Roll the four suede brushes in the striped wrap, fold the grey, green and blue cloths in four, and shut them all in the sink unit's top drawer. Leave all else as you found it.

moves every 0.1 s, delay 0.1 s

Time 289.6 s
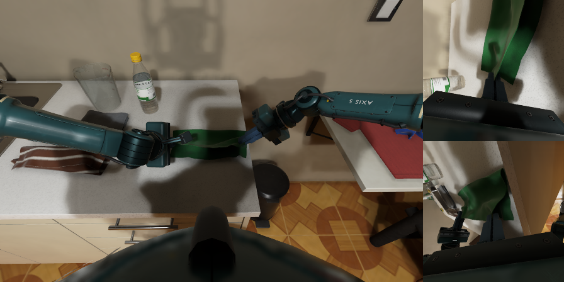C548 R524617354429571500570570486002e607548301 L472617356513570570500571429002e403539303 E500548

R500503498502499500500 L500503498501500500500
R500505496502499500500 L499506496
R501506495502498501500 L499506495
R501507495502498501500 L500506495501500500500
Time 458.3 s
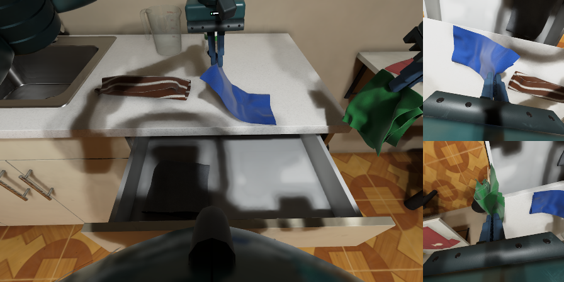C548 R586554332500595532400501498003e634530263 L505556367505600506400505500004e450514311 E500548

L500472498501500502500
L500471498502500502500
L500471497502500502500
L500472496502500502500
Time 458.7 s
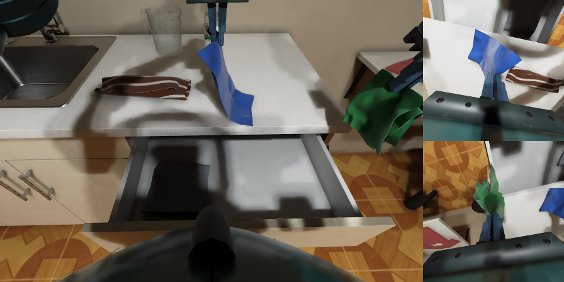C548 R586554332500595532400501498003e634530263 L505545366502600508400502500004e454508309 E500548

L500476496502500502500
L500480494
L499484492501500501500
L499488489
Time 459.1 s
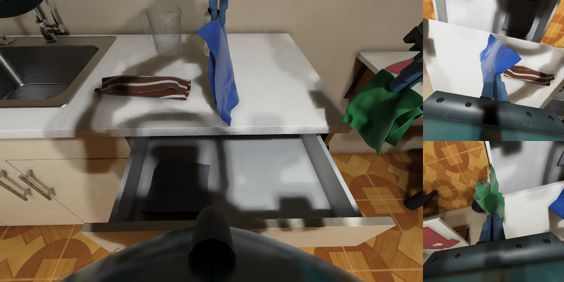C548 R586554332500595532400501498003e634530263 L505535363500599510400500500004e455503306 E500548

L497491484
L495493479498500500500
L494494478
L494497478
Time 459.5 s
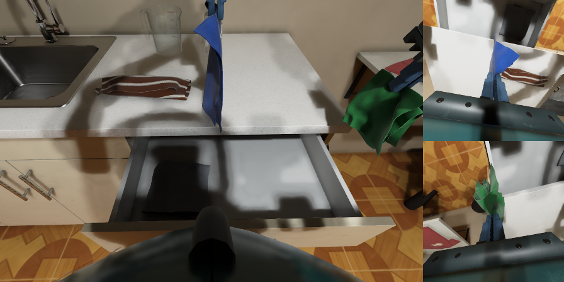C548 R586554332500595532400501498003e634530263 L503532355500600509400500500004e448500305 E500548

L493500476498499501500
L493501475e481493494
L493502475498500500500
L493504475498500500500
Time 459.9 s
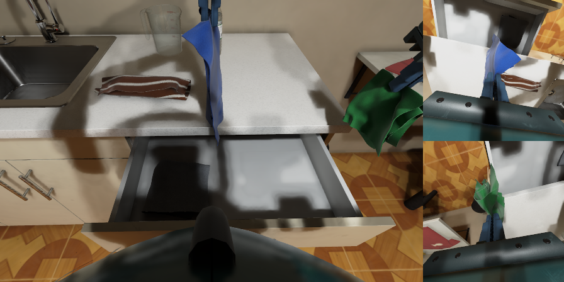C548 R586554332500595532400501498003e634530263 L500533343500600507400500500004e439497303 E500548

L493505476498499500500
L494505477498499500500
L494506480498500500500
L494507484498500500500
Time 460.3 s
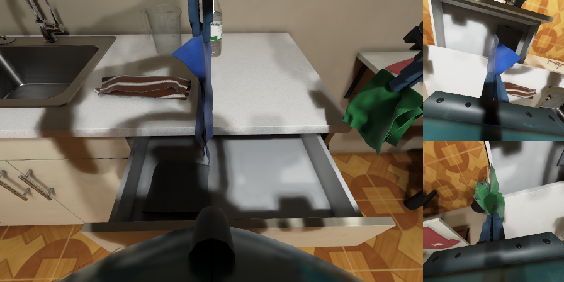C548 R586554332500595532400501498003e634530263 L497535333500600505400500499004e432497301 E500548

L495508490498499500500
L496509494
L496513497499500500500
L496517498
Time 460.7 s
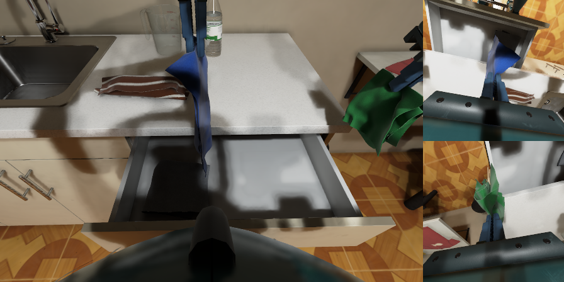C548 R586554332500595532400501498003e634530263 L496539331500600503400500498004e428499302 E500548

L496520499499500500500e494505502
L497522499499500500500
L498521499
L498520499
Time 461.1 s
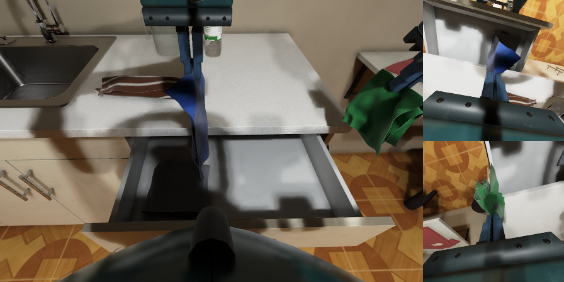C548 R586554332500595532400501498003e634530263 L494549330500600502400500498004e425502303 E500548

L498516499499500500500
L498512499
L499507499
L500502500
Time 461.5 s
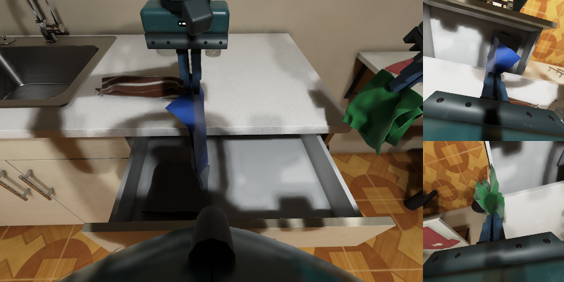C548 R586554332500595532400501498003e634530263 L494554330500600501400500498004e424505304 E500548

hold
hold
hold
hold
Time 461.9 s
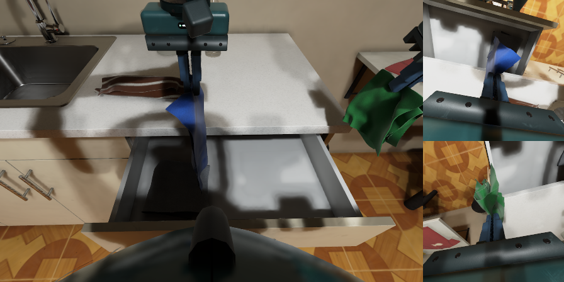C548 R586554332500595532400501498003e634530263 L494554330500600501400500498004e424505304 E500548

hold
hold
hold
hold
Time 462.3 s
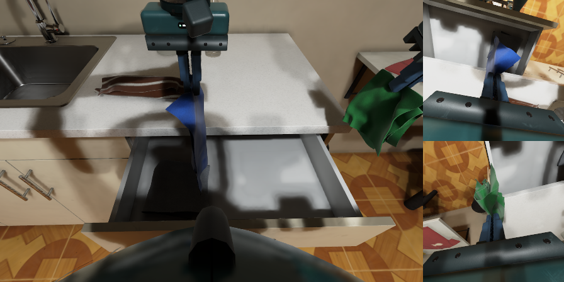C548 R586554332500595532400501498003e634530263 L494554330500600501400500498004e424505304 E500548

hold
L501505500
L502511500
L502515500
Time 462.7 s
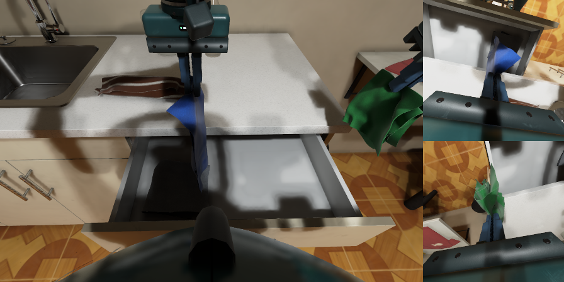C548 R586554332500595532400501498003e634530263 L494557330500600501400500498004e424506304 E500548

L503517500
L504519500
L504520500
L504520500e503505503
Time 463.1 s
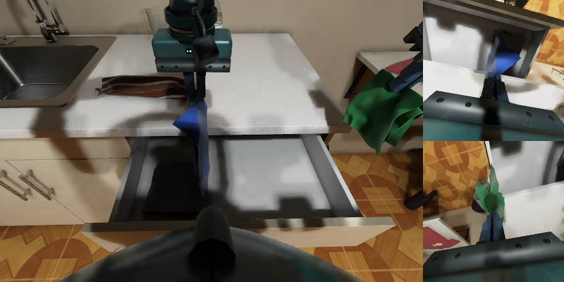C548 R586554332500595532400501498003e634530263 L496565330500600501400500498004e425509306 E500548

L505518500
L507517500
L510517500500500501500
L513516500501500502500
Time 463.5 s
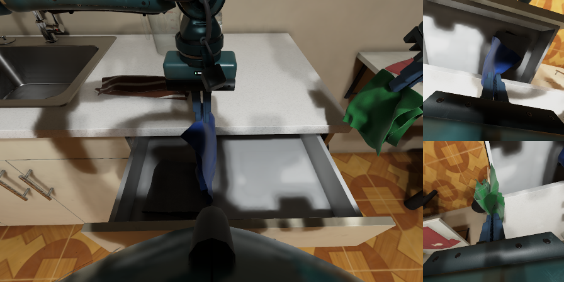C548 R586554332500595532400501498003e634530263 L499573330499600501400499498004e428512308 E500548

L515515500501500502500
L517516500500500502500
L518515500500500502500
L518514500500500502500
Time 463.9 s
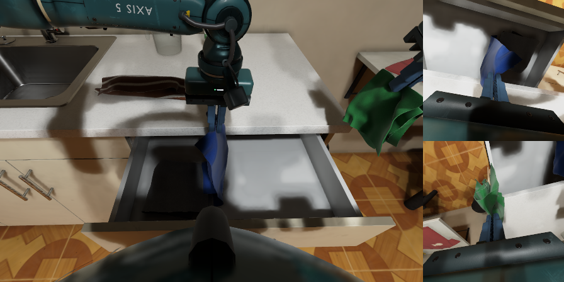C548 R586554332500595532400501498003e634530263 L506580330496600502400496498004e437514311 E500548

L517514500500500502500
L517513500
L518512500500500501500
L519512500500500502500
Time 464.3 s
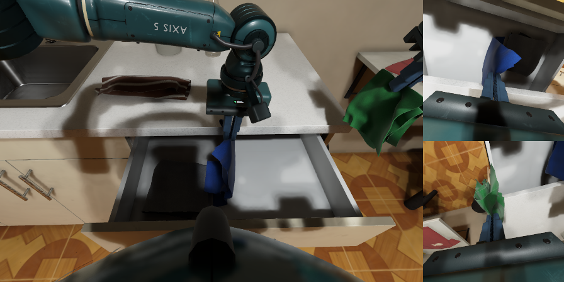C548 R586554332500595532400501498003e634530263 L514585330494600501400494498004e446518313 E500548

L519512500
L519511500
L519510500501500501500
L519509500
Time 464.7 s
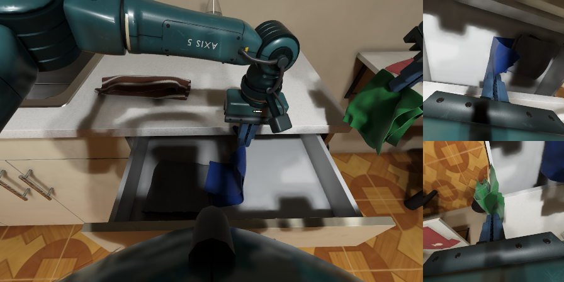C548 R586554332500595532400501498003e634530263 L523590331491600501400492498004e456521313 E500548

L519508500
L519508500
L520507500
L520507500
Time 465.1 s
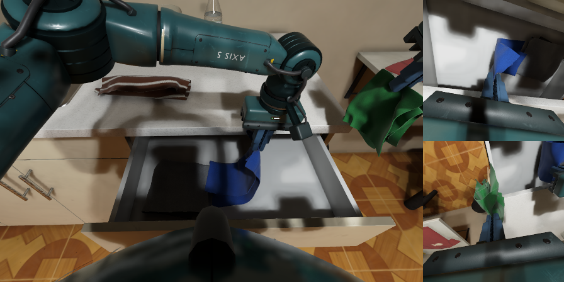C548 R586554332500595532400501498003e634530263 L531594331491600502400491498004e465525312 E500548

L520507500e521504494
L519506500
L517504500
L514504499
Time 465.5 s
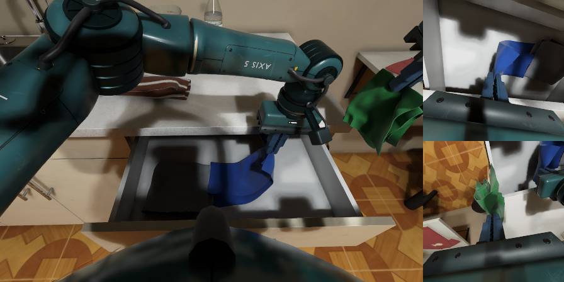C548 R586554332500595532400501498003e634530263 L540596331491600502400491498004e474527310 E500548

L510504500
L505502500
hold
hold
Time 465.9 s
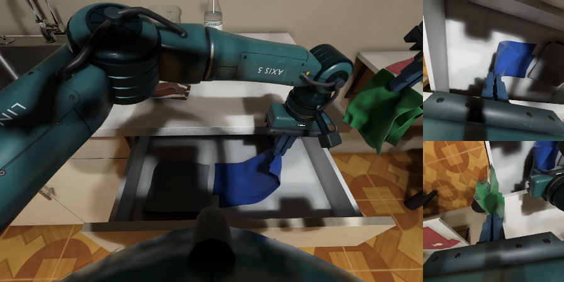C548 R586554332500595532400501498003e634530263 L542598331491600502400491498004e477528309 E500548

hold
hold
L497499500500500499500
L493498499500500498500
L489497499499500497500
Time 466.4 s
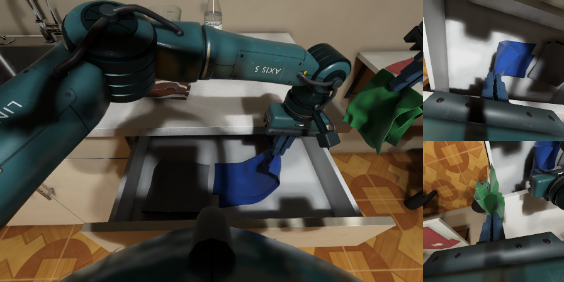C548 R586554332500595532400501498003e634530263 L541597330493600502400493498004e474528310 E500548

L487497499499500497500
L486498499500500497500
L486499499500500496500
L486500499499500496500
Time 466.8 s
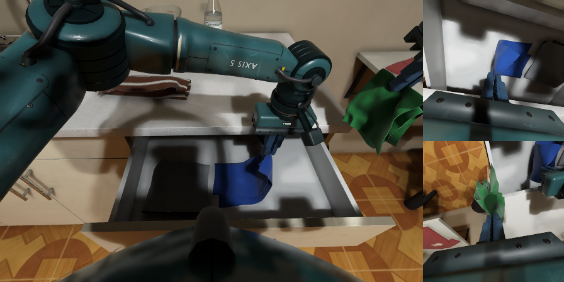C548 R586554332500595532400501498003e634530263 L535596330498600502400498498004e465526312 E500548

L486502498499500496500
L484505498500500496500
L484507498500500496500
L484508498500500496500
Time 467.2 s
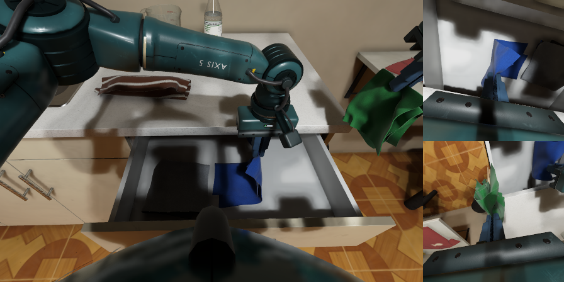C548 R586554332500595532400501498003e634530263 L528598329505600502400505498004e454526314 E500548

L485508497500500496500
L485508498500501496500
L486509498499501496500
L486510498499500496500
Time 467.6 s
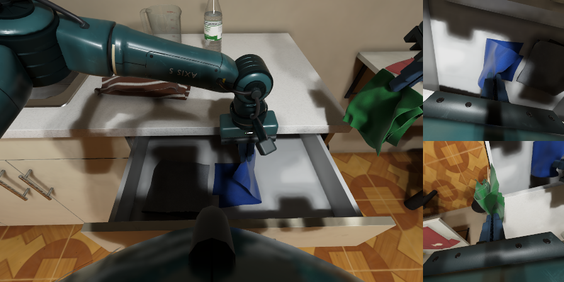C548 R586554332500595532400501498003e634530263 L522602328511599501401511499004e445528315 E500548

L486511498500500496500
L487512498500500496500
L489513499500500496500
L491513499500500497500
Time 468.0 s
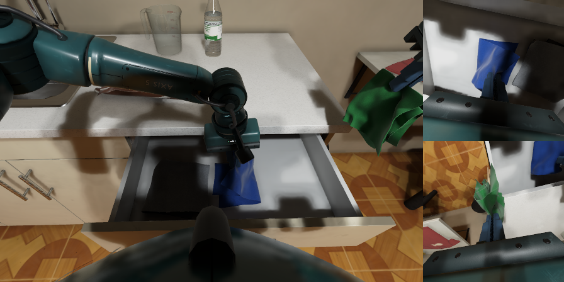C548 R586554332500595532400501498003e634530263 L516607327517598501402517499004e436531315 E500548

L492513499500500498500
L495512499500500498500
L496512500
L497511499500500499500
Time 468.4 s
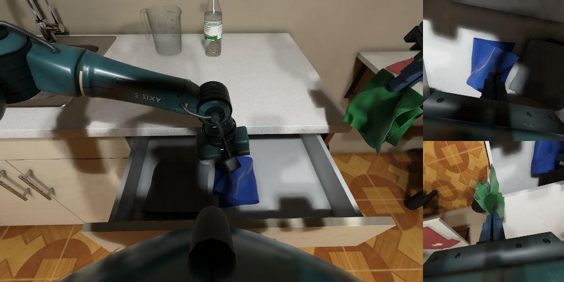C548 R586554332500595532400501498003e634530263 L513613327520598501402520499004e433534315 E500548

L497509499
L499505500
hold
hold
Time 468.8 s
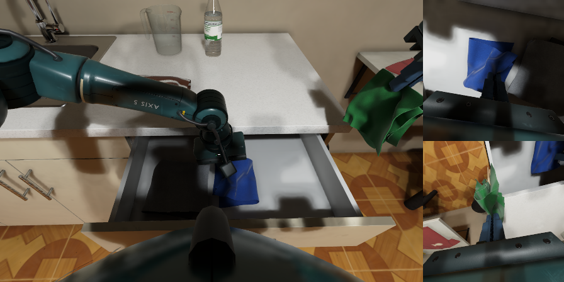C548 R586554332500595532400501498003e634530263 L513615327520598501402520499004e432536315 E500548

hold
L499502500
L499504500e500499500
L499506500
L499507500
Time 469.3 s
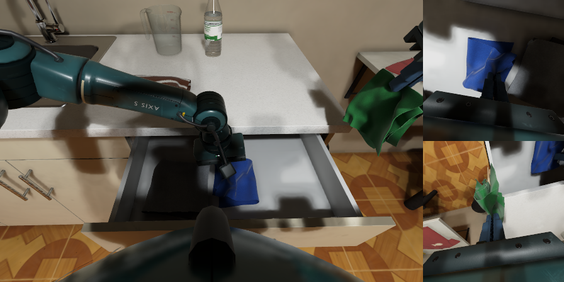C548 R586554332500595532400501498003e634530263 L512617327520598501402520499004e432536315 E500548

L499508499
L499508499
L499506499
L499504500
